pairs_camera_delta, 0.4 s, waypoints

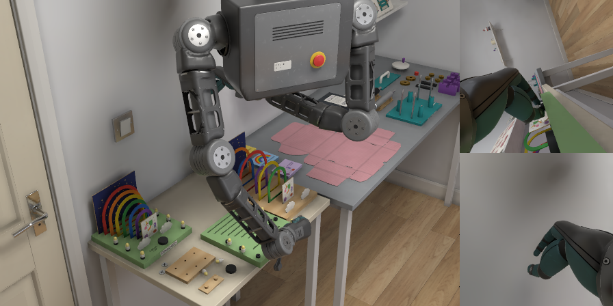R -97 -227 2075, -73 41 55, -46 -89 6, 11, tips 15 29 124, 15 65 126, 6 44 74, -10 40 66. L 209 240 1984, -18 -18 97, -97 17 -15, 2, tips 16 -34 125, 16 -59 126, 7 -43 67, -10 -42 60. Base. Camera 1244, -3 -86 -50

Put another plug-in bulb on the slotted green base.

R: grip=+1 thumb thumb_x=+0 thumb_y=+0 thumb_z=+0 index index_x=+0 index_y=+0 index_z=+0 middle middle_x=+0 middle_y=+0 middle_z=+0 ring ring_x=+0 ring_y=+0 ring_z=-1 | L: position x=+0 y=+0 z=+0 grip=+4 thumb thumb_x=+0 thumb_y=+4 thumb_z=+0 index index_x=-1 index_y=-3 index_z=+0 middle middle_x=+0 middle_y=+0 middle_z=-1 ring ring_x=+0 ring_y=+0 ring_z=-1 | base forward=+0 left=+0 turn_left=+0.0
